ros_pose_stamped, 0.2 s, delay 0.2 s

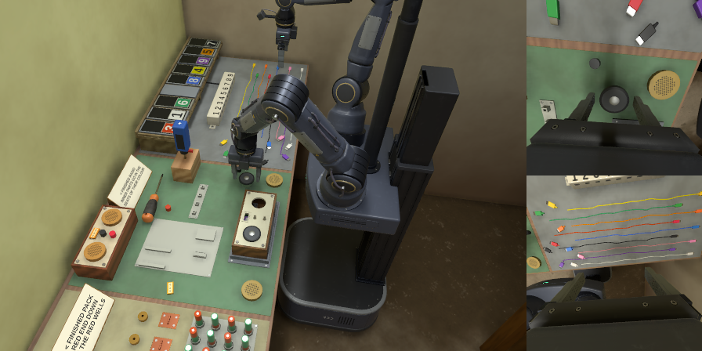R 323 -307 1092, 0 0 -100, 0 -100 0, 110. L 381 113 861, 0 0 -100, -100 -1 0, 70. Base. Camera 177 1069 1890, 10 -68 -72, -99 -17 2
right_pose: {position: {x: 0.3227, y: -0.3070, z: 1.0924}, orientation: {x: -1.000, y: 0.000, z: 0.001, w: 0.001}}
right_gripper: {position: 0.1100}
left_pose: {position: {x: 0.3812, y: 0.1131, z: 0.8610}, orientation: {x: -0.711, y: 0.703, z: 0.002, w: 0.000}}
left_gripper: {position: 0.0702}
base: {forward: 0.0000, left: 0.0000, turn_left: 0.000}

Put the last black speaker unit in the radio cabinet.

right_pose: {position: {x: 0.3228, y: -0.3070, z: 1.0923}, orientation: {x: -1.000, y: 0.000, z: 0.001, w: 0.001}}
left_pose: {position: {x: 0.3808, y: 0.1135, z: 0.8584}, orientation: {x: -0.712, y: 0.703, z: 0.001, w: 0.001}}
base: {forward: -0.0002, left: 0.0001, turn_left: 0.000}
